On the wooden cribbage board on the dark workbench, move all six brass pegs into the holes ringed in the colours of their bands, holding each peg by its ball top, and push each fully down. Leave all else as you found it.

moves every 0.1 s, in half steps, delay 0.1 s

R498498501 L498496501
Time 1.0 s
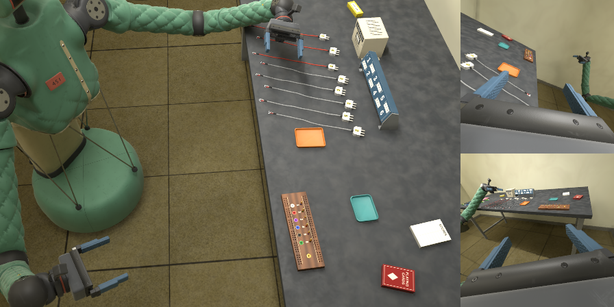C555 R430775359584521550553492416110e320857384 L549775544497513401403475499110e465837660

R498492501 L498492501
R498480501e504482500 L498480501e503484492
R498464501e505466502 L498464501e503466492
R496450501e504454500 L496448501e505456492
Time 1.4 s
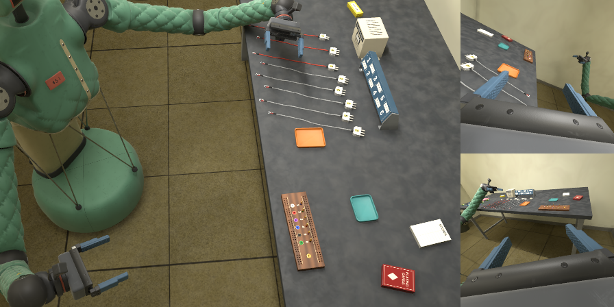C555 R431772359584521550553492416110e321856384 L549772544497513401403474499110e465836660

R496444501e507452495 L496444501e507454491
R497446499e507452495 L498446501e507456491
R497456499e504458500 L498456501e505460492
R498460501e505460502 L497460499e503462492
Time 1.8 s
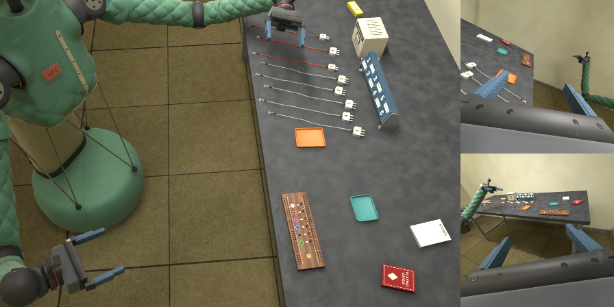C555 R430761359584521550553492416110e321846384 L549761544497513401403475499110e465826660

R498462501e503462503 L498462501e502462493
R498470501e502468506 L498470501e499468492
hold
hold
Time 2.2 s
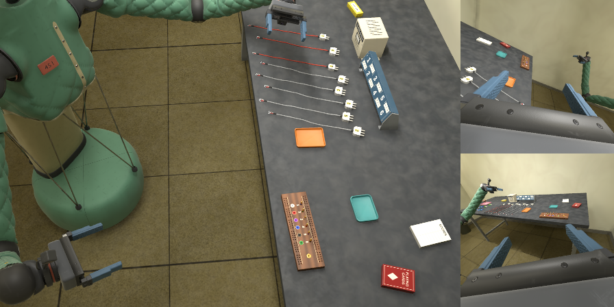C555 R430755359584521550553492416110e320838384 L549755544497513401403475499110e465818660

hold
hold
hold
R510498503499500503492 L498496488504496499491
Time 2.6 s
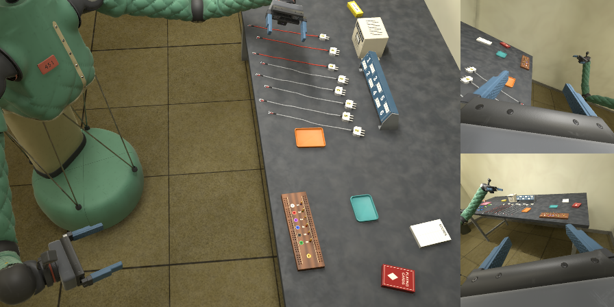C555 R431755359584521550553492416110e320838385 L549755544497513401403474499110e464817660

R525500503498502505483 L499498475506492500482
R543502505498502505500 L501500459509490501500
R556504506498502505491 L503502445511490500475
R573506506497502508500e551480493 L503504430511488500500
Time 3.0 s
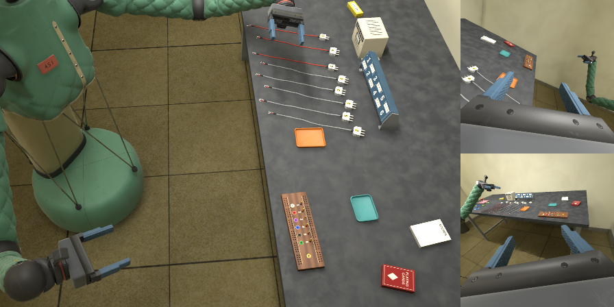C555 R438756360583525549552493415085e323836383 L549756537503519402404474492084e466815659

R585506508497504508491e562478494 L505508419511486500491
R594508511497504510500e567476496 L505510408513486499500
R601512513497504510492e570474497 L504510400515484499491
R603512512495504510500e575472499 L505510395515484499500
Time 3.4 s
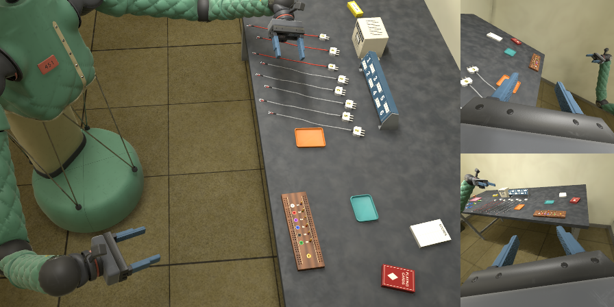C555 R457758362582532547551495414068e334831381 L551758519512527405405476481066e473811653

R603516512495504510491 L504512398515484501491
R602514510495504510500 L504512400515482501500
R601516513495504510491 L504514400517482500491e539492410
R601518513495504510500 L504516398517482500500
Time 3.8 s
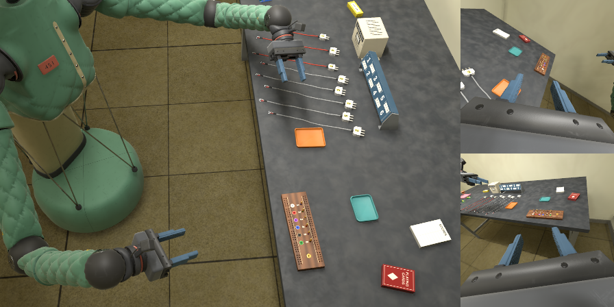C555 R480763364580539545550496413050e349824381 L553762497523538410408478467048e481807639

R602520510495504510492e581468516 L506518397517482500492
R602522510495506510500e585468521 L506520399517482500500
R601524513495506510491 L504522400515482501491
R602526515495504510500 L504524398515482501500
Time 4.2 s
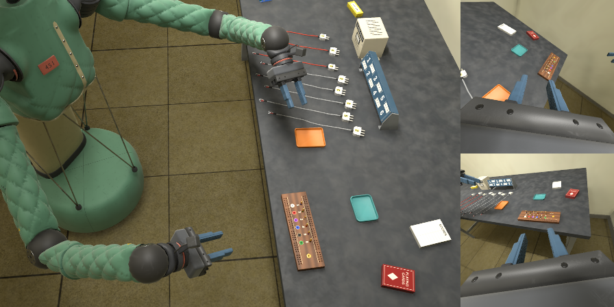C555 R502768366578547541548498412033e364818383 L554767475534548419413483453031e488805620

R601526513495504510492 L504526398517482500491
R599528512495504510500e582456531 L505528402516482498500
R599532512495504510495e585456536 L505530402515482499495
R597536512495504510500e583454537 L507534405515484501500
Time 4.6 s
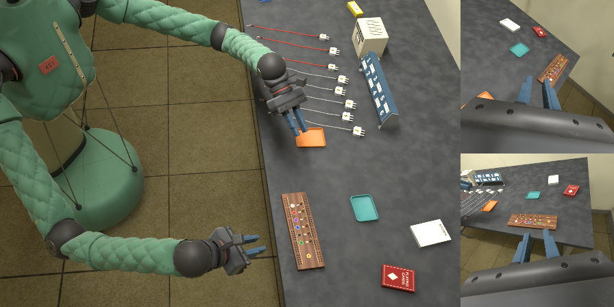C555 R524775368575554539547499411020e380809388 L556773454544557430420489441016e492801599

R597540512495504510500e580450540 L504538404513484501500
R592544510495504508500e578448543 L506540410513486499500
R590548513497504508500 L504546411513486499500
R582554512496504506500 L503550419511488500500
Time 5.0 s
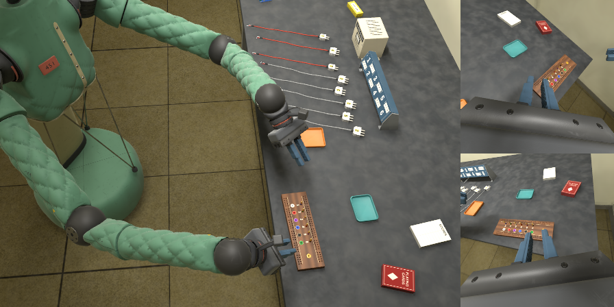C555 R545785370571561536545500411020e395799395 L558782433550564441427495432016e493799577

R570556510496504506500 L501554431508490499500
R552554508 L502552448506492500500
R537548507497502503500 L501544463504494500500
R521538505 L498534479
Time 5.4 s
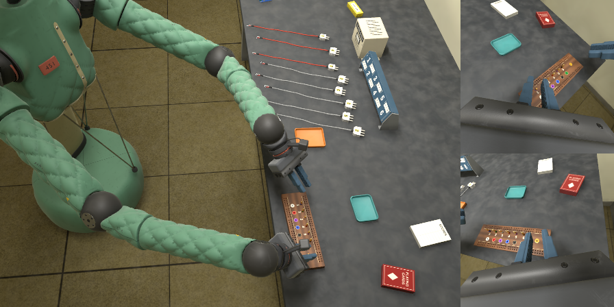C555 R559797372569564534543500410020e407791402 L559794419554567449432500427016e490798561

R510526505 L498526490
R504514505 L499514496
hold
hold
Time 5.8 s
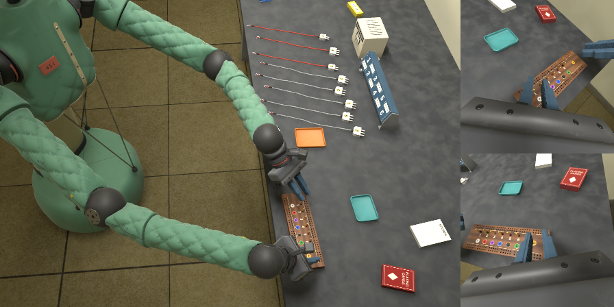C555 R562803372569565533543500410020e409790405 L559799416554567450432500427016e488800558

hold
R496496501
hold
L499496503
L498494505
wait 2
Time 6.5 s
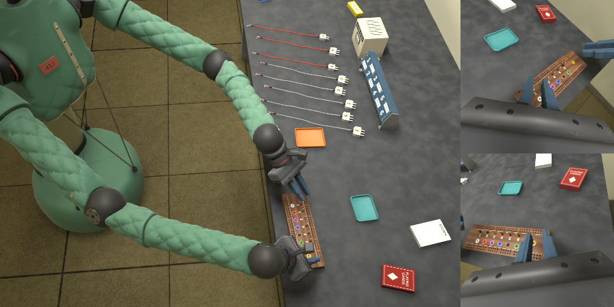C555 R562803372569565533543500410020e409790405 L559799417554567450432500427016e488800558

L498496501
hold
R497500503 L498498501
R497510503 L499504503
R495520504 L499510503
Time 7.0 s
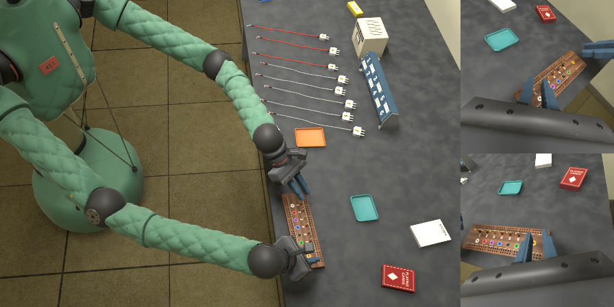C555 R562804372569565533543500410020e409790405 L559799417554567450432500427016e488800558

R495528504 L500514500
R497528503 L500516500
R497520503 L498516501
R497514503 L499512503
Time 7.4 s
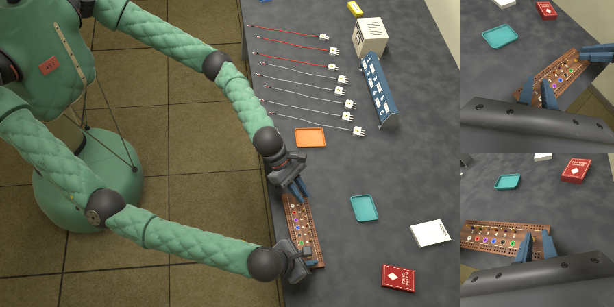C555 R562810372569565533543500410020e408793405 L559803416554567450432500427016e488801559

R496510501 L499508503
R496508501
R496508501 L499500503
hold
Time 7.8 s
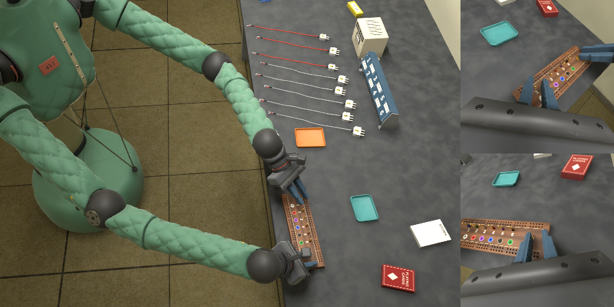C555 R562812372569564533543500410020e408794406 L559805417554567450432500427016e487802559

R499510503
hold
hold
L498504501
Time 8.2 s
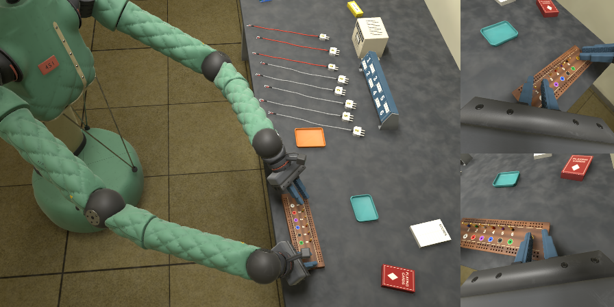C555 R561812372569564533543500410020e408794406 L559805417554567450432500427016e487802559

L498510501
L499510503
L499506503
hold
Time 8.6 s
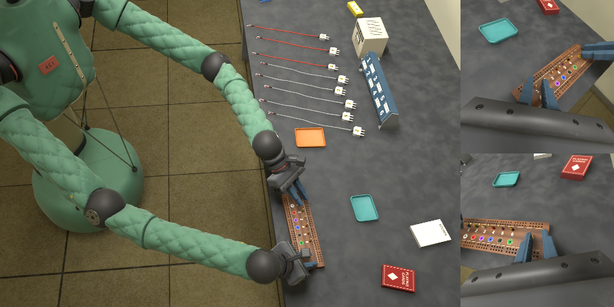C555 R561812372569564533543500410020e408794406 L559808417554567450432500427016e487803559

hold
L500496500500500500483
hold
hold
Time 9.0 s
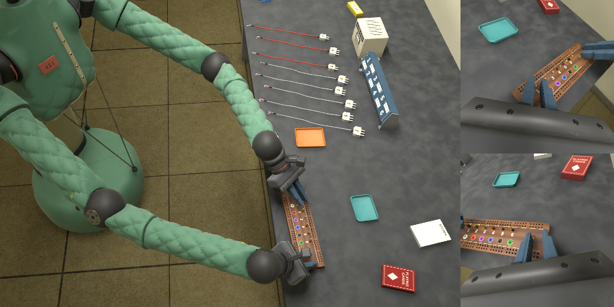C555 R562812372570564533543500410020e408794406 L559808417554567450432500427003e487804559

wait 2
L499492503
L499488503
L499482503
L499478503
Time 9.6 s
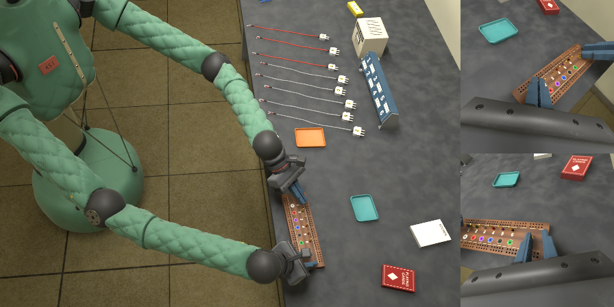C555 R562812372570564533543500410020e408794406 L559807417554567450432500427002e487803559

L499476503
L497474499
L496468491
L494464479
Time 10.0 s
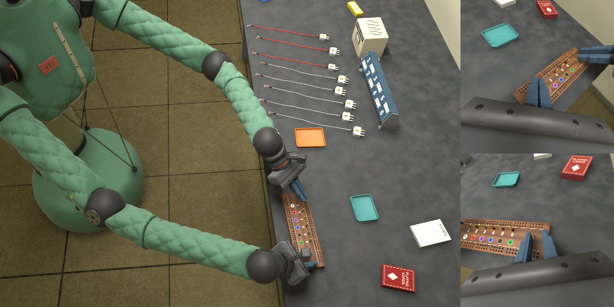C555 R562812372570564533543500410020e408794406 L559803416554567450432500427002e488801558

L490472457
L485482437
R496510501 L482498430
L484514435e479482435
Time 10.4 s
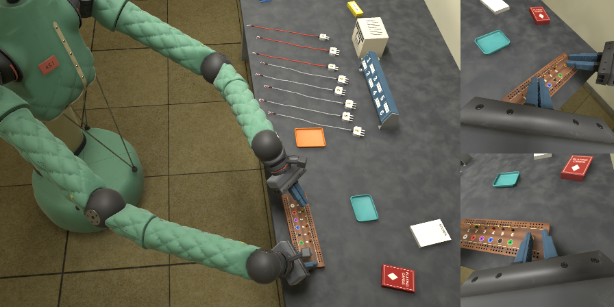C555 R562812372570564533543500410020e408794406 L557798408554568450432500427002e487796549

L491524459e491480460
L494526479e493490477
R498510505 L499522496
L498512501
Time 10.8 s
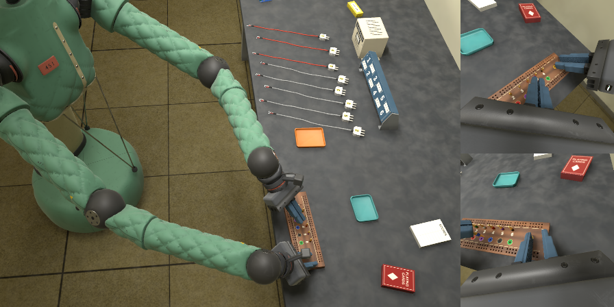C555 R562812372570564533543500410020e408794406 L555803397554567450432500426002e485793542

L499504503
hold
R497510503
L499496503
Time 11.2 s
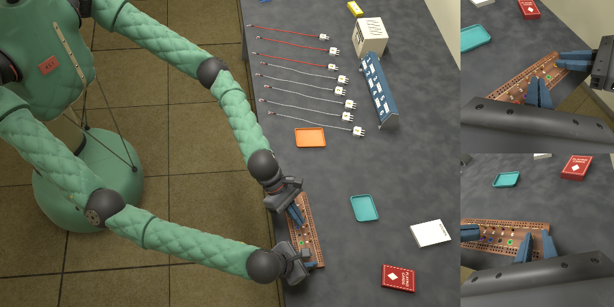C555 R562812372570564533543500410020e408794406 L555805397554567450432500427002e485794542

hold
L498500501
L499506503
L499508503
L499506503
L499502503
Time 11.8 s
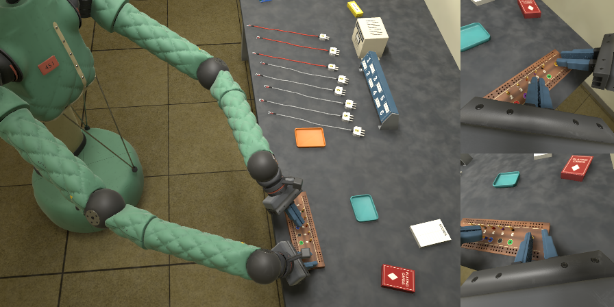C555 R562812372570564533543500410020e408794406 L555806397554567450432500427002e484795542

hold
hold
hold
L499502503
L499506503
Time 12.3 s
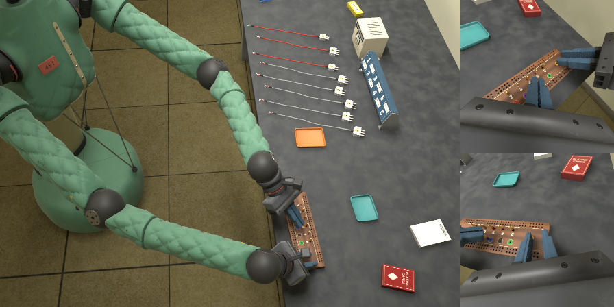C555 R562812372570564533543500410020e408794406 L555807397554567450432500427002e484795542

L499508503
L501506502
hold
L501500502500500500515
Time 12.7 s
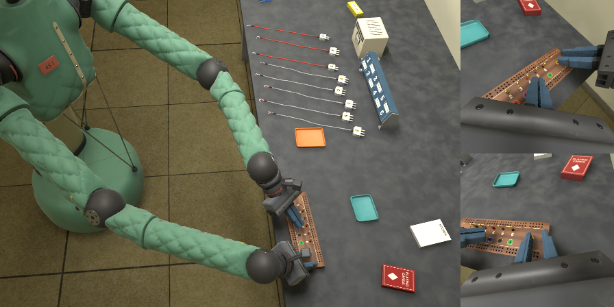C555 R562812372570564533543500410020e408794406 L555808397554567450432500427002e484796542

hold
hold
L498496501
L496492501
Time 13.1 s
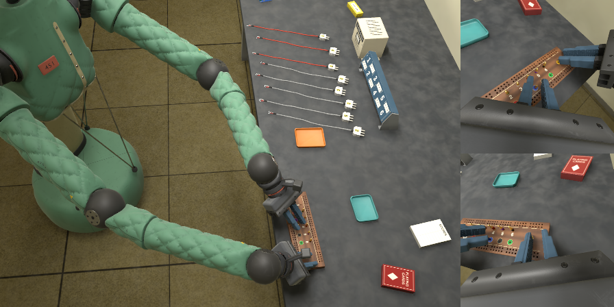C555 R562812372570564533543500410020e408794406 L555809397554567450432500427017e484796542

L499484503
L501476504
L515476505499502498500
L528482506499506498500
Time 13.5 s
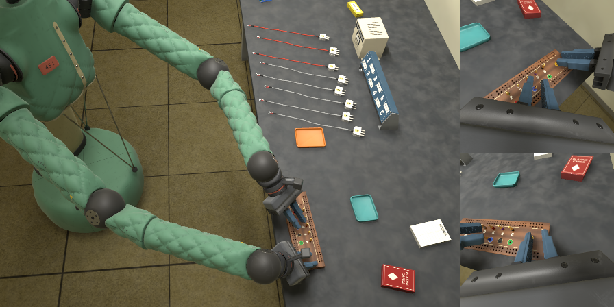C555 R562812372570564533543500410020e408794406 L555805397554567450432500427017e484795542

L531494508497506499500
L524504508497504499500
L513506506
L503498503500502500500
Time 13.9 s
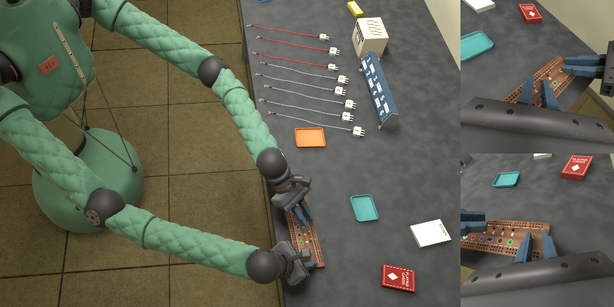C555 R562812372570564533543500410020e408794406 L561805398553566447429500429017e485793543

L499496503
hold
hold
L501504502
L501510502
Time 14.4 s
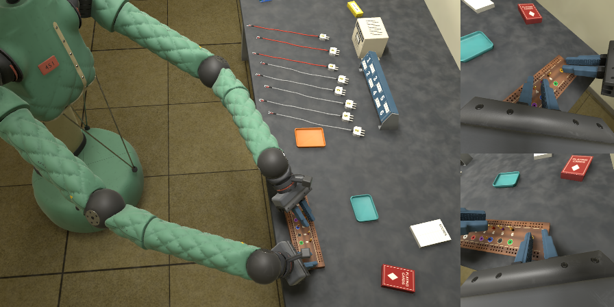C555 R562812372570564533543500410020e408794406 L561805398553566447429500430017e485793543

L499510503
L499504503
L499500503
L499498503500500500483
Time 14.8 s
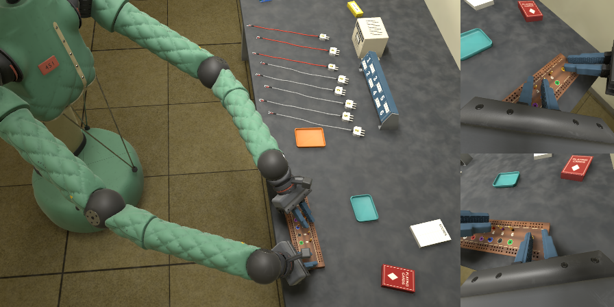C555 R562812372570564533543500410020e408794406 L561808398553566447429500430017e485794543

hold
hold
hold
hold
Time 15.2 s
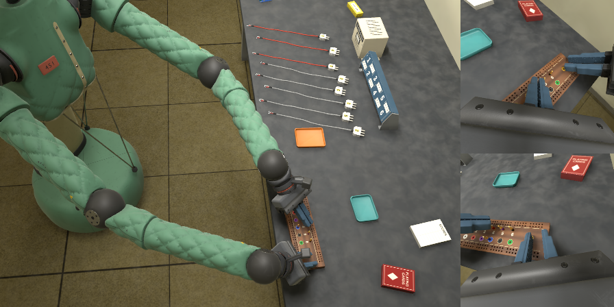C555 R562812372570564533543500410020e408794406 L561808398553566447429500430002e485794543

L499492503
L499488503
L499482503
L499478503
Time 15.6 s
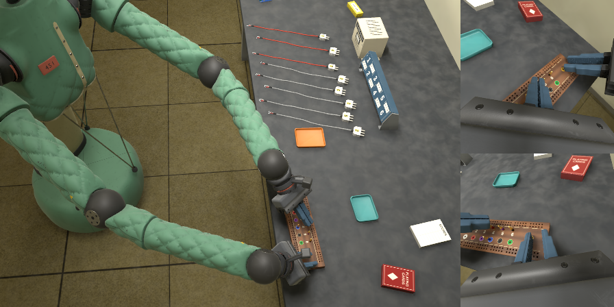C555 R562812372570564533543500410020e408794406 L561807398553566447429500430002e485793543

L499476503
L498474505
L490468514
L482464526
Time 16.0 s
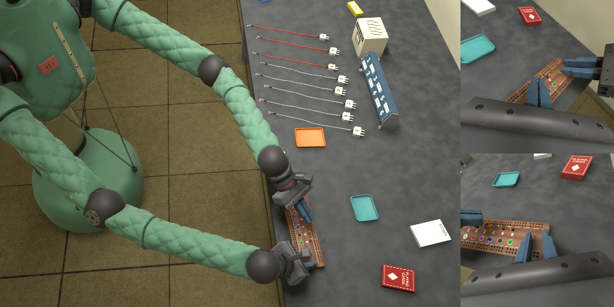C555 R562812372570564533543500410020e408794406 L561802398553566447429500430002e486792543

L469478542
L461498554
L468518546
L480528527
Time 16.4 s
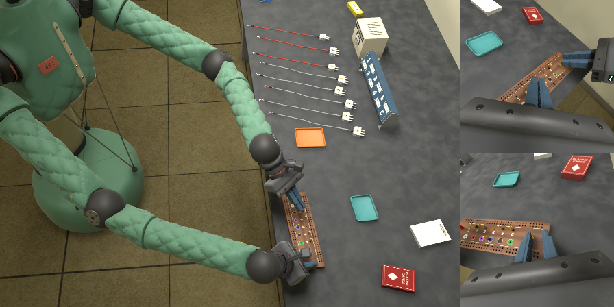C555 R562812372570564533543500410020e408794406 L554799408553566447429500430002e488794552

L491526510
L497516503
L499506503
R496510501
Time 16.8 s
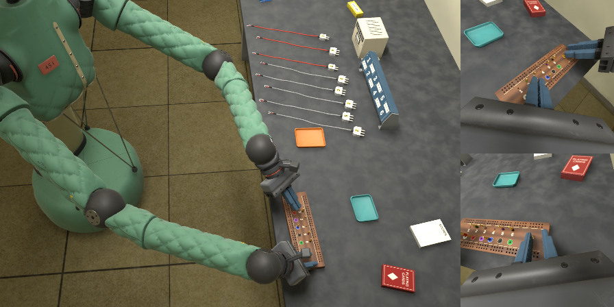C555 R562812372570564533543500410020e408794406 L553804409553566447429500430002e488798556

hold
hold
R497510503
hold
hold
hold
L498496501
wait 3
L499502503
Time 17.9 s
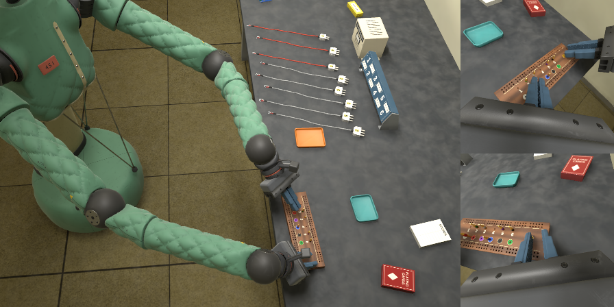C555 R562812372570564533543500410020e408794406 L553804409553566447429500430002e488798556

L499506503
L499510503
L499508503
hold
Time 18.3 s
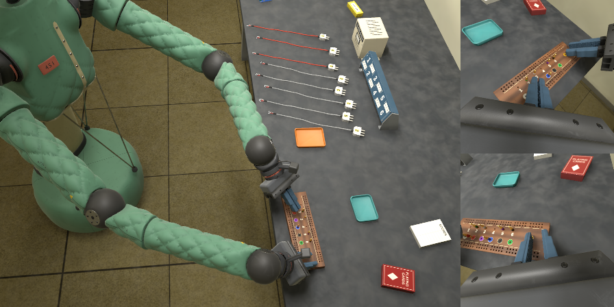C555 R562812372570564533543500410020e408794406 L553806409553566447429500430002e488799556

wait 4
L499498503
hold
hold
L500502504
L500506504
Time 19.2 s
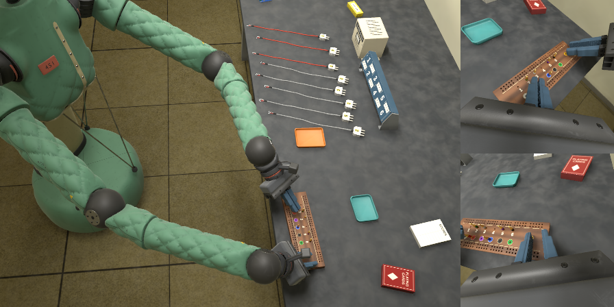C555 R562812372570564533543500410020e408794406 L553807409553566447429500430002e488800557

L501508502
L501508502
hold
L499502503500500500515
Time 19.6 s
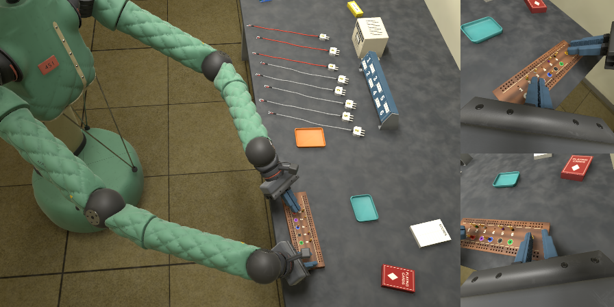C555 R562812372570564533543500410020e408794406 L553808410553566446429500430002e488800557

hold
hold
hold
L498494501
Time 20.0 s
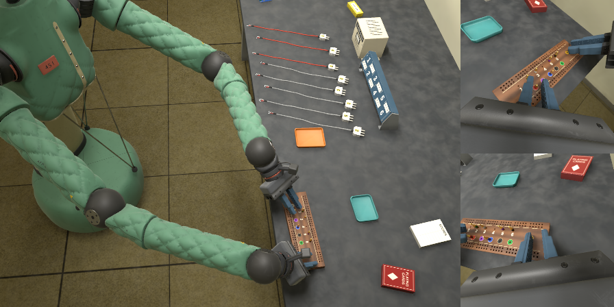C555 R562812372570564533543500410020e408794406 L553809410553566446429500430017e488801557

L498484501
L501476502
L515476505500498500500
L528482506501496502500
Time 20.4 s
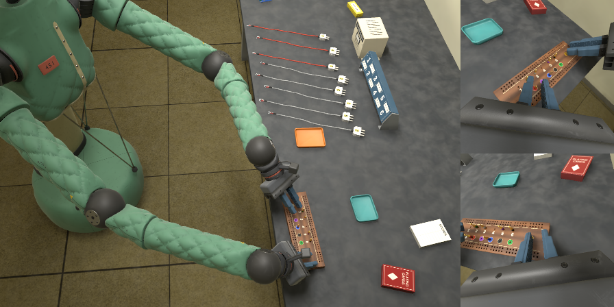C555 R562812372570564533543500410020e408794406 L553806410553566447429500430017e488799557

L530492506501496502500
L526504505
L513506506500498500500
hold
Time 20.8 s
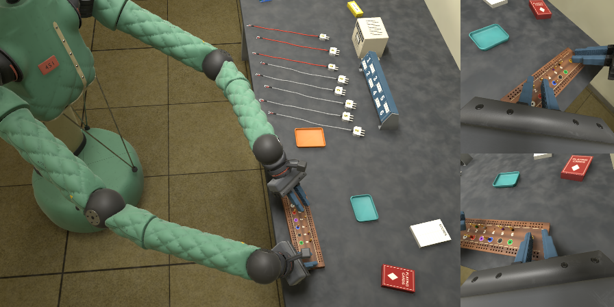C555 R562812372570564533543500410020e408794406 L559805410553567448430500428017e488797555

L499496503
hold
hold
L500504500
L500510500
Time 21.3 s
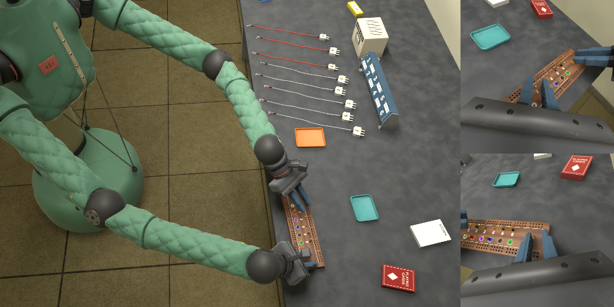C555 R562812372570564533543500410020e408794406 L560806411554567448431500428017e488797555

L499510503
L499504503
L499500503
L498498501
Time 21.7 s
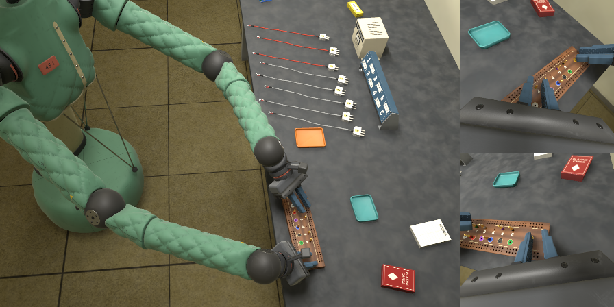C555 R562812372570564533543500410020e408794406 L560808411554567449431500428017e488798555

L498498501500500500483
hold
hold
hold
L499496503
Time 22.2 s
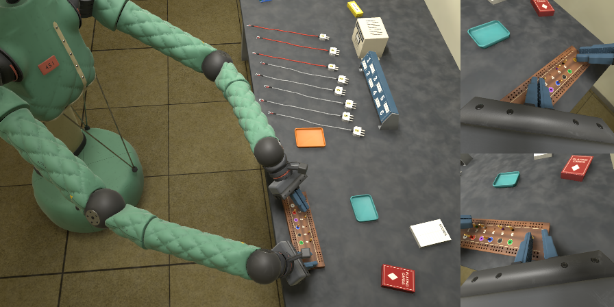C555 R562812372570564533543500410020e408794406 L560808410554567449431500428002e488798555

L499492503
L499486503
L499482503
L499480503
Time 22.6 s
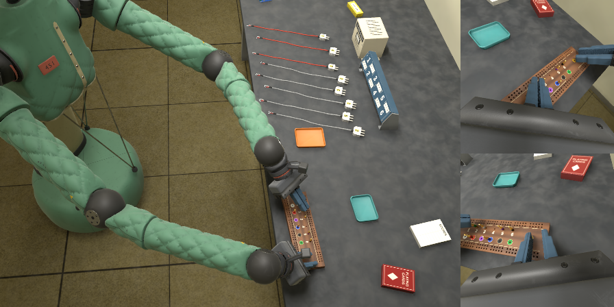C555 R562812372570564533543500410020e408794406 L560807410554567449431500428002e488798555

L499478503
L498474501
L497468493
L497466480
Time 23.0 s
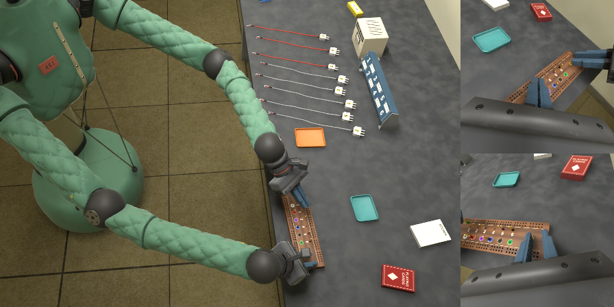C555 R562812372570564533543500410020e408794406 L559802410554567449431500428002e489796555

L495466459
L490474442
L489488431
L489496425
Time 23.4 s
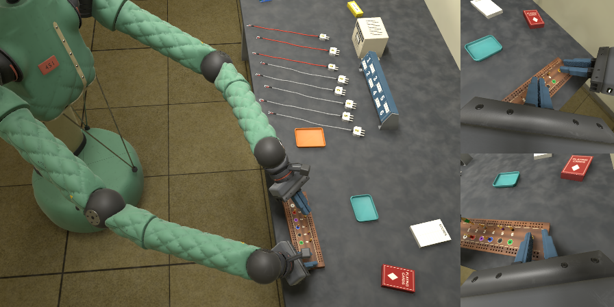C555 R562812372570564533543500410020e408794406 L558797400554567449431500428002e488790546

L489512431
L489520444
L493526464
L497526482
